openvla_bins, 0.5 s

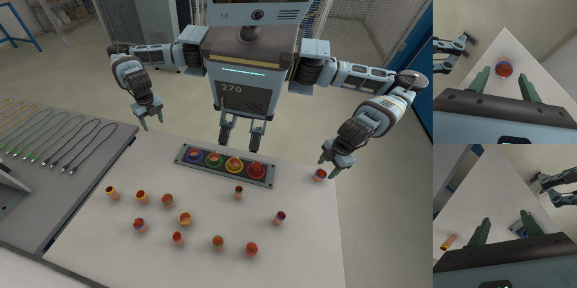R -275 -88 846, 1 65 76, 73 -52 44, 65. L 440 99 776, -1 66 75, 20 73 -65, 62. Base. Camera 727, 0 -66 -75

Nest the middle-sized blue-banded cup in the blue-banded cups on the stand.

128 128 128 128 128 128 151 125 134 135 128 128 128 143 128 128 128
